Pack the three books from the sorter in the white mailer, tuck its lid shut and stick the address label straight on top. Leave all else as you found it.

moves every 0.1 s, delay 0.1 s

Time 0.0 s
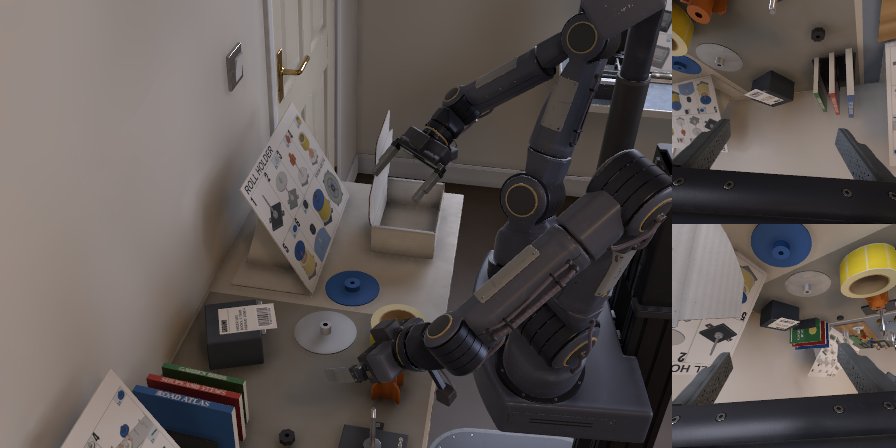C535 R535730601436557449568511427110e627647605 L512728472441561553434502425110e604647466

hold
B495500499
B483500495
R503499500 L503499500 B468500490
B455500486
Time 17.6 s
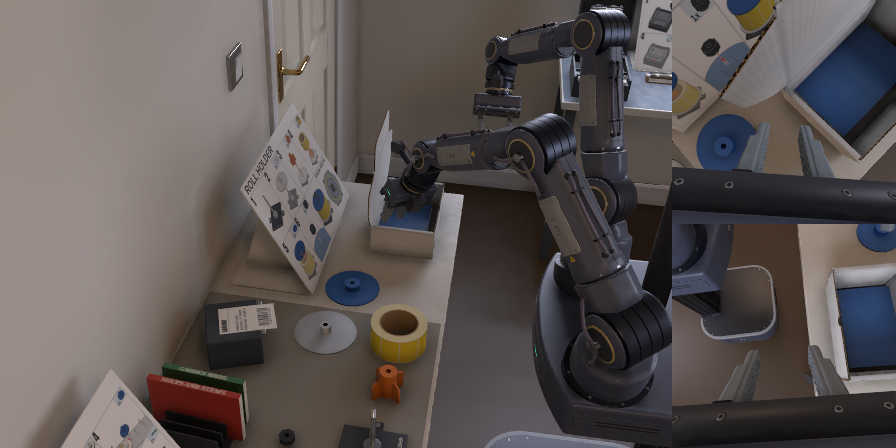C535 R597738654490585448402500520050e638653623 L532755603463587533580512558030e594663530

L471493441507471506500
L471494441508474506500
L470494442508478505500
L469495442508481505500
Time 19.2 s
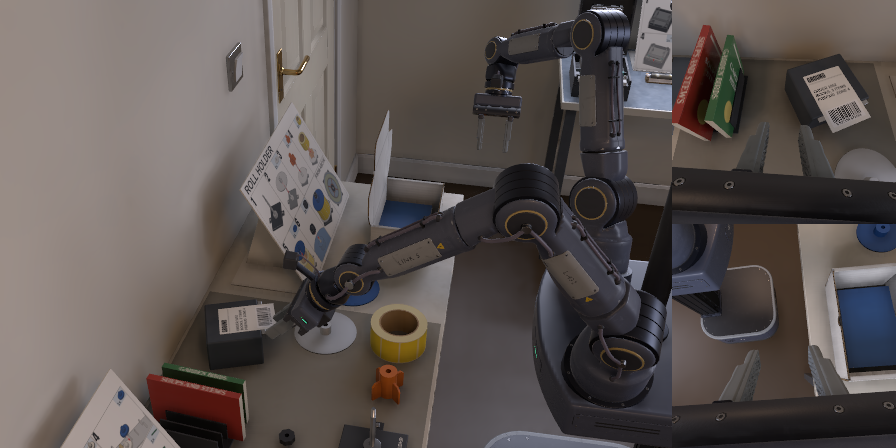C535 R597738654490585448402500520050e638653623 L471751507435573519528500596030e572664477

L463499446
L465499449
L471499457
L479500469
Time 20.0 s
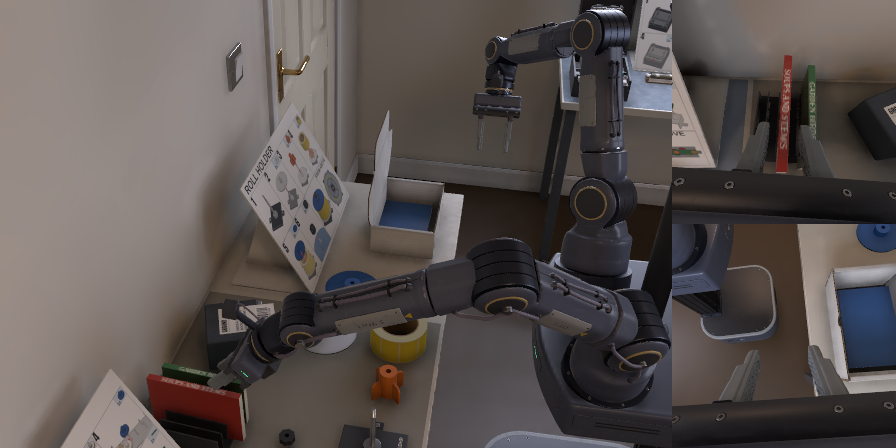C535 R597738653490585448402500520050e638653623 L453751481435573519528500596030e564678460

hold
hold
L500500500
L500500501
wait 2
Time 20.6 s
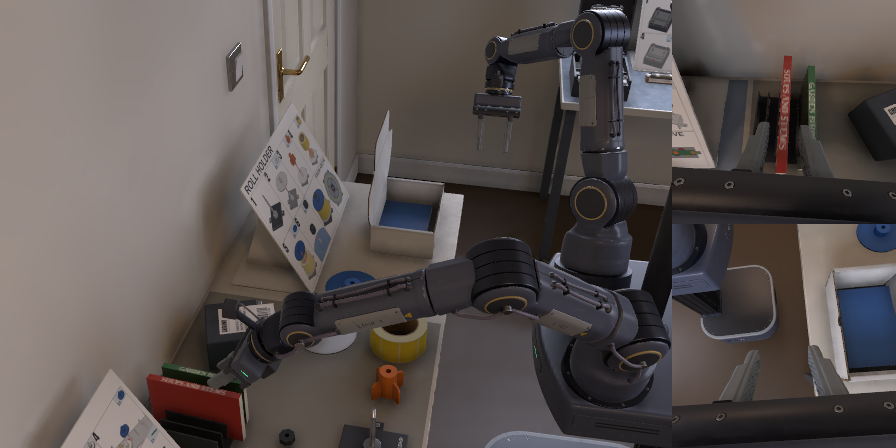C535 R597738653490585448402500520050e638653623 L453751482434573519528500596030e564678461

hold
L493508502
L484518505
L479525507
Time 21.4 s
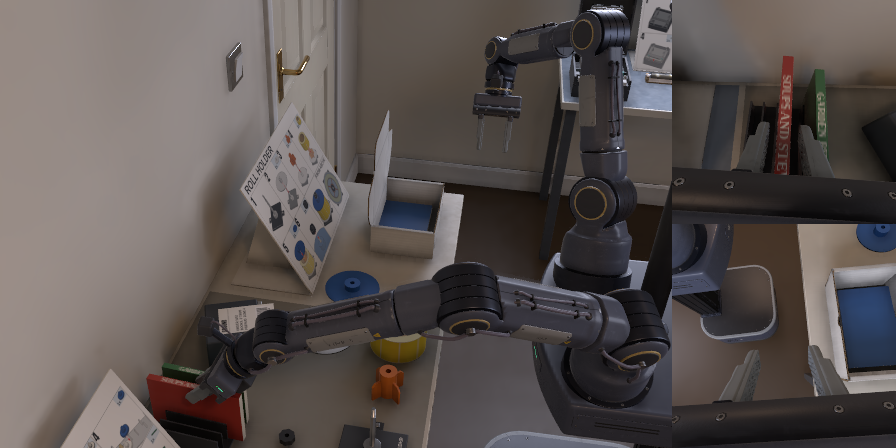C535 R597738653490585448402500520050e638653623 L440766485435573519528500596030e552695466

hold
hold
L501499499500499500470
hold
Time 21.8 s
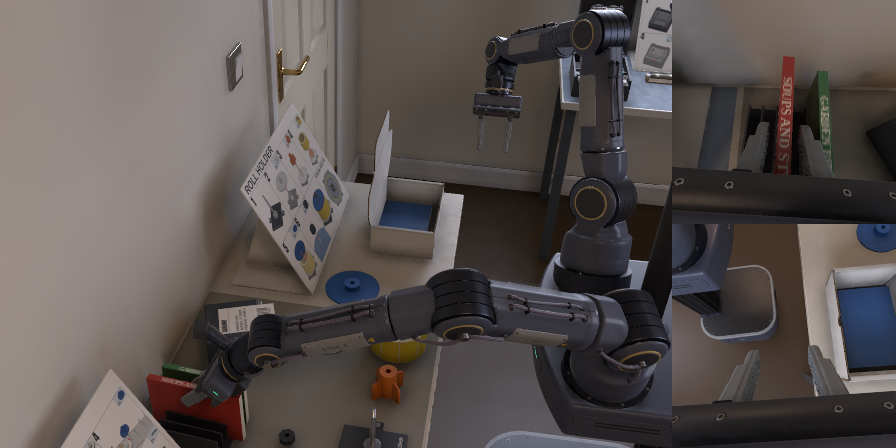C535 R597738653490585448402500520050e638652623 L439767485435573519527500596030e551696466

hold
hold
hold
hold
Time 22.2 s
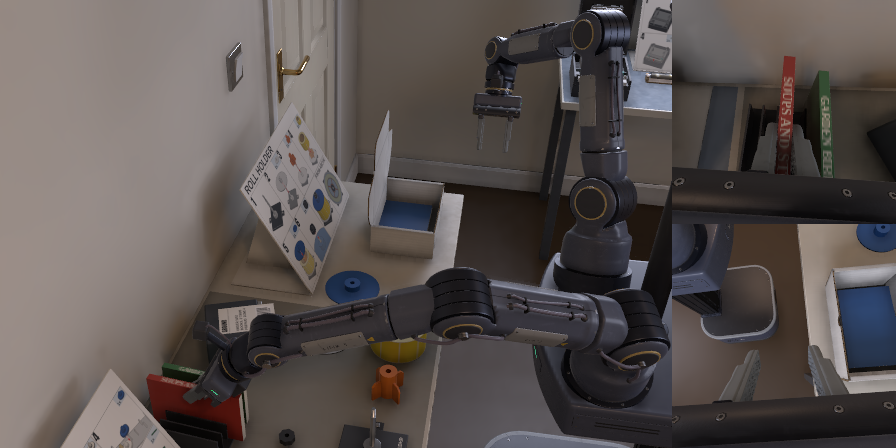C535 R597738653490585448402500520050e638653623 L439767485435573518527500596013e551696466

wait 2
L507483498
L515467496
L520455494
L524450494
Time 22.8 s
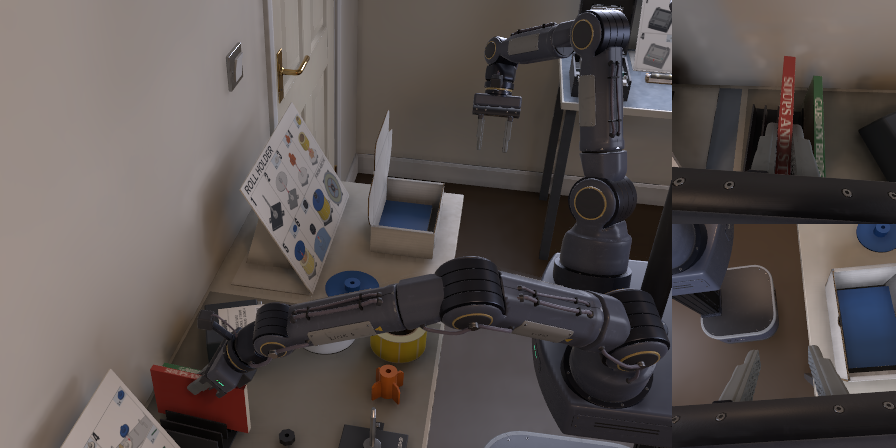C535 R597738653490585448402500520050e638652623 L444755484434573518527500596013e557686464

L527445494
L530442493
L532441493500501500500
L535441496
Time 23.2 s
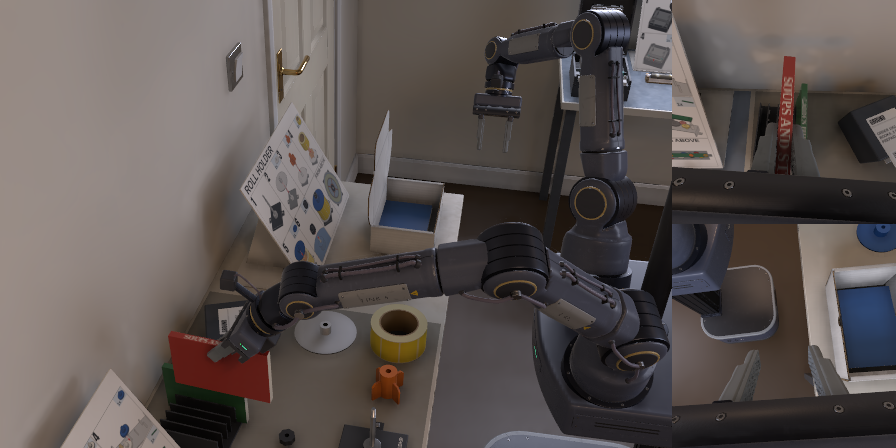C535 R597738653490585448402500520050e638653623 L457730481434573519527500596013e572669461

L539448507500503500500
L544454518499505500500
L547469532498507499500
L549482543497509499500
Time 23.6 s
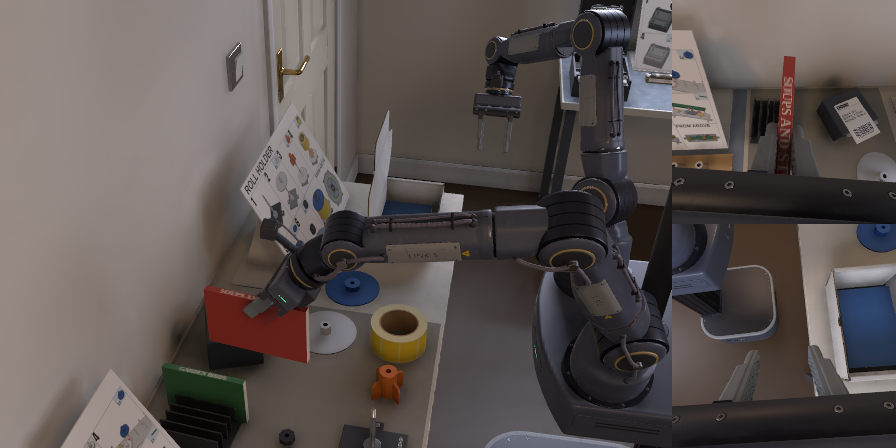C535 R597738653490585448402500520050e638653623 L475712488436574521534502594013e589657461

L547495551497510500500
L544503554497511500500
L542509555497511500500
L540511554497511500500
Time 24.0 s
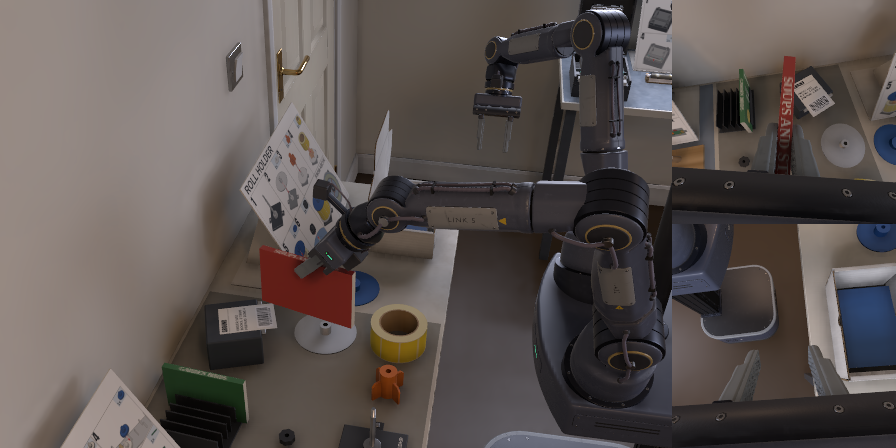C535 R597738654490585448402500520050e638653623 L494713511439575527547506588013e599651464

L542512556497512500500
L541512555498512500500
L539511553498511501500
L539512554498511501500
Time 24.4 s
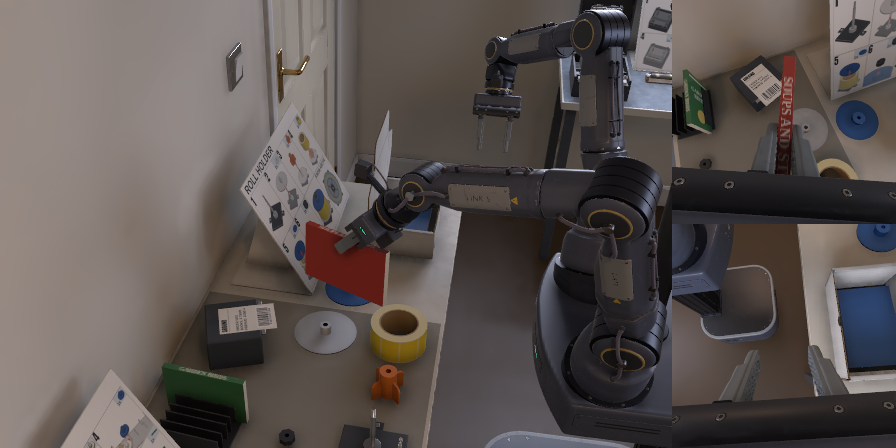C535 R597738654490585448402500520050e638653623 L511718535444575534562510578013e602650468

L539513557498512501500
L537513557498514502500
L534513557497515503500
L533514559498516503500
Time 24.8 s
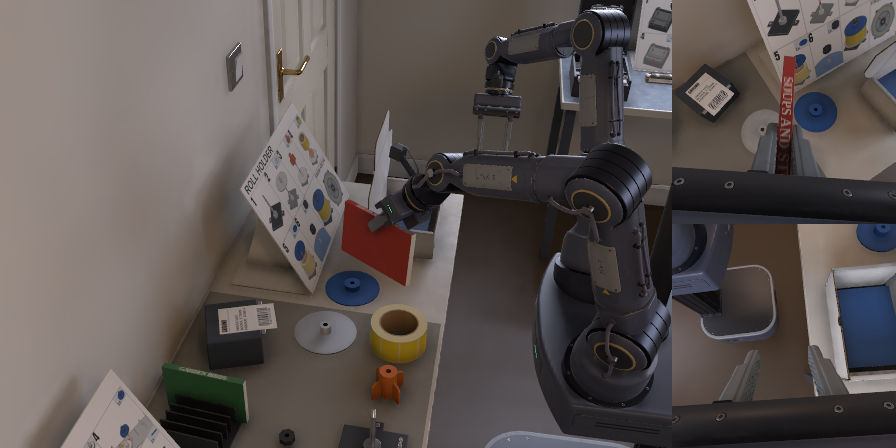C535 R597738654490585448402500520050e638653623 L527724561450576542576515564013e598649477

L530514560498517503500
L527514560498518504500
L525514560499519506500
L523515563499520507500
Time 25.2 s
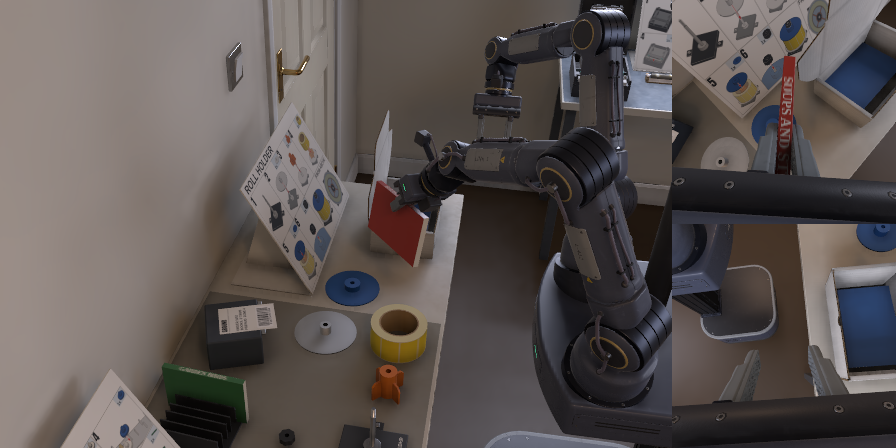C535 R597738654490585448402500520050e638653623 L539731588458574552589522540013e591652493

L520515562500520507500
L519515562500521508500
L519515563500521509500
L519515563501521510500e481529542
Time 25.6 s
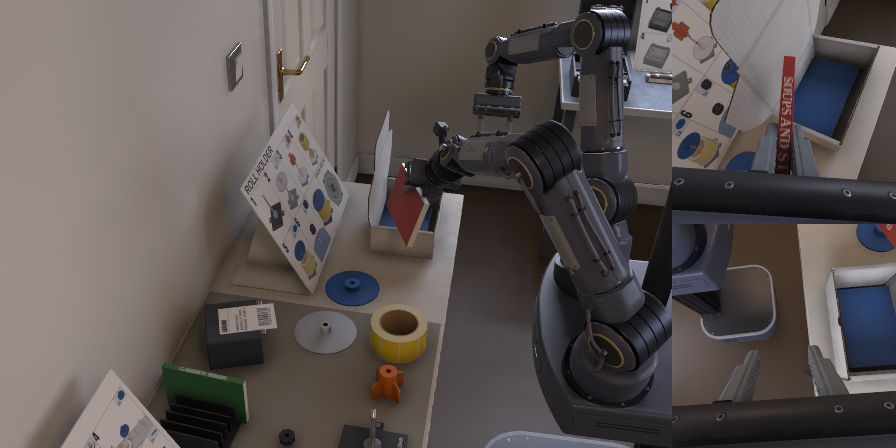C535 R597738654490585448402500520050e638652623 L547739616467571563594533511013e584660512

L518515563502520510500
L516513559503518510500
L515510550503516509500
L511507537502512508500
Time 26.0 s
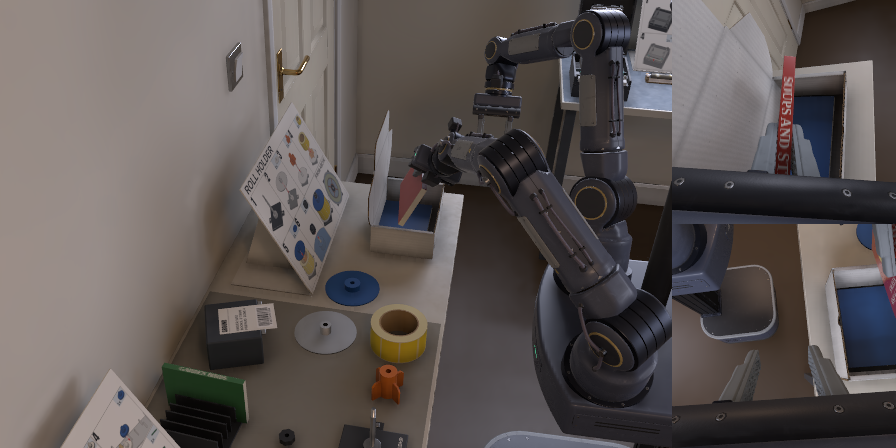C535 R597738654490585448402500520050e638652623 L555746643477565572588546486013e577675529

L504503518501506505500
hold
hold
hold
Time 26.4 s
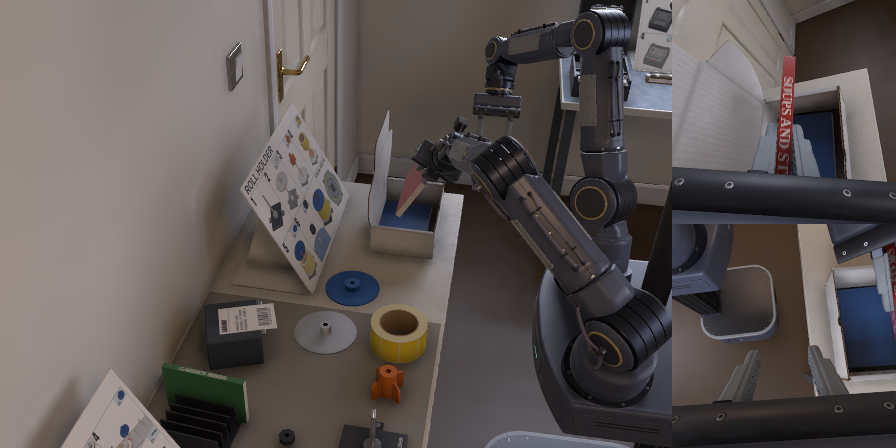C535 R597738654490585448402500520050e638652623 L556747647478564574585550482013e577678532

hold
hold
L500498498
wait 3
L495508500
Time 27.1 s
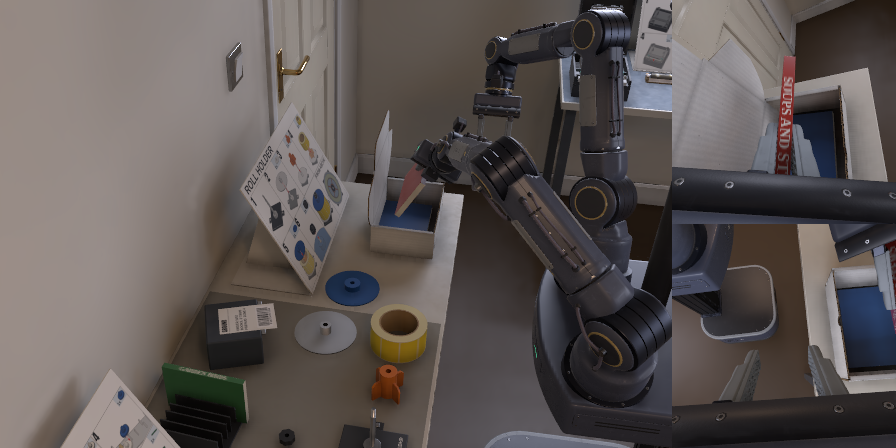C535 R597738654490585448402500520050e638652623 L555747647478564574585550482013e577678532

L489518501
L484526502501500500500
L484526502
L486523502
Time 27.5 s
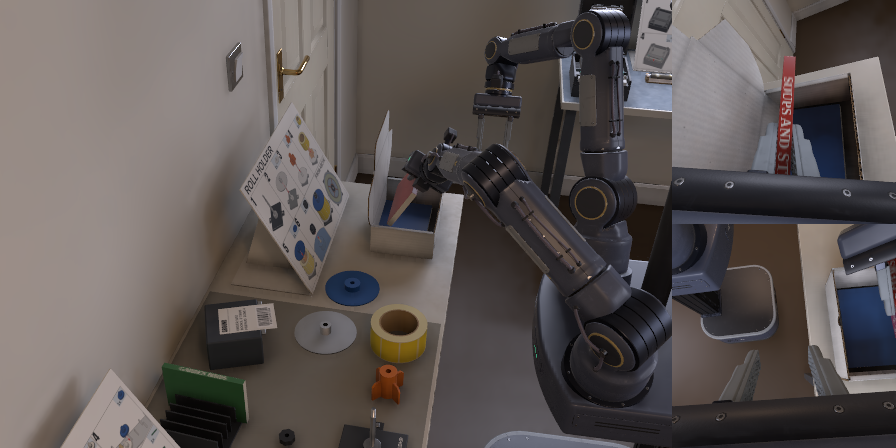C535 R597738654490585448402500520050e638652623 L549757648478563574585550482013e573685535

L489519501
L492514501
L494510500500500500540
L498505499500500500540
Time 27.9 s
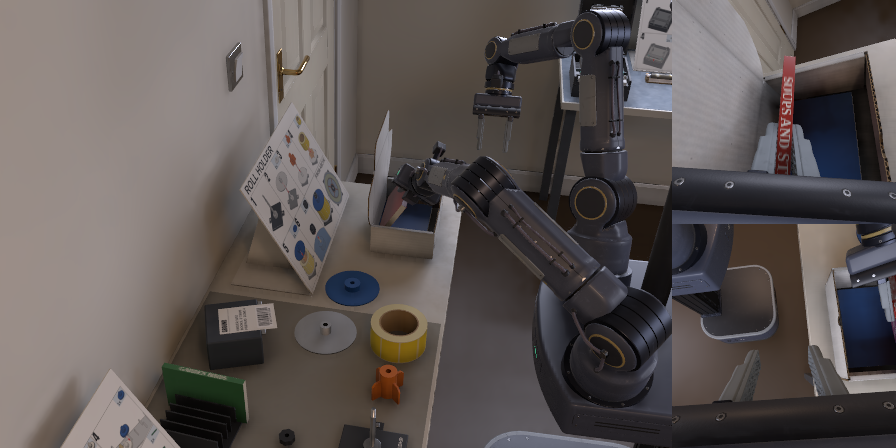C535 R597738654490585448402500520050e638652623 L545765649478563574585550482013e570692537

L500500499500500500540
L501498499500500501540
L501499499501500501540
L501499499501500500540
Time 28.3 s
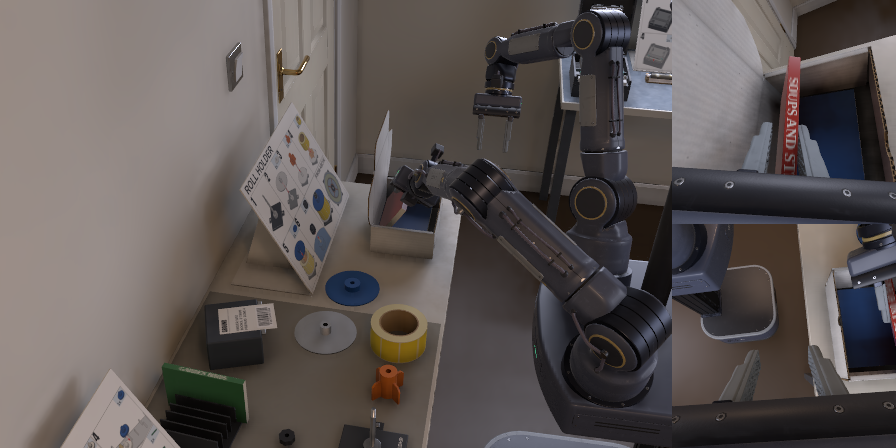C535 R597738654490585448402500520050e638652623 L545765649478563574585550482038e570691537

L500499499500500500534
hold
hold
hold
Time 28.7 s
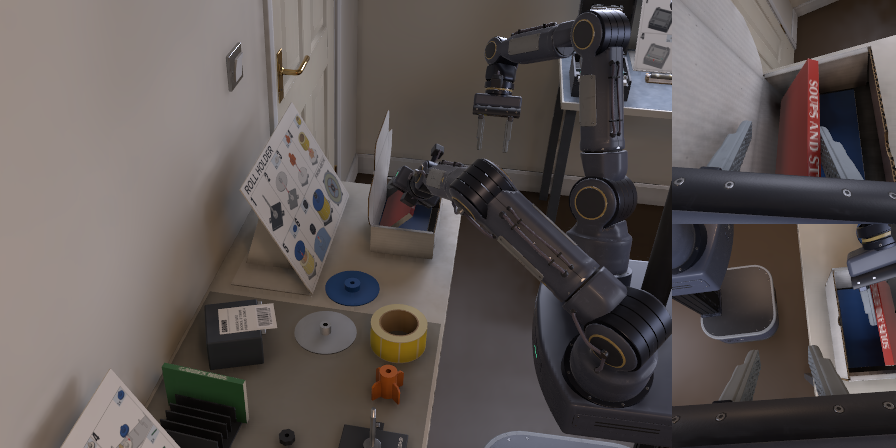C535 R597738654490585448402500520050e638652623 L545765649478563574585550482073e570692537

L502500499499500499500
L504506498496499495500
L506512496492498491500
L508515495489497489500
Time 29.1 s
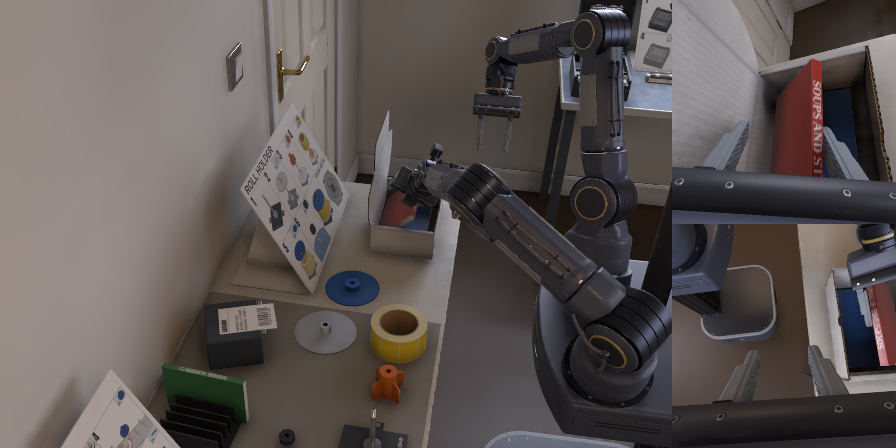C535 R597738654490585448402500520050e638652623 L546768649482569570588543480073e567696537

L508515495489497489500
L508514495489497490500
L507514495489497490500
L508514496489497490500
